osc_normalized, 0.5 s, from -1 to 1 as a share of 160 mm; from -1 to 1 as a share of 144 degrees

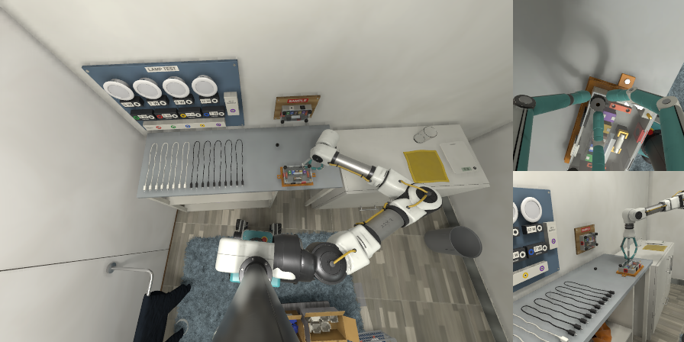R 525 -259 56, 0 0 -100, -100 6 0, 25, tips 0 -19 199, 17 9 199, -16 9 200. Base. Camera 107 4 1043, 34 4 -94, 10 -99 0

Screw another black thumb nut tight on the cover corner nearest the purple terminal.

[-0.004, 0.003, -0.005, 0.002, 0.001, 0.223, 0.81, 0.000, 0.026, 0.001, -0.021, -0.013, 0.002, 0.030, -0.015, -0.004, 0.000, 0.000, 0.000]
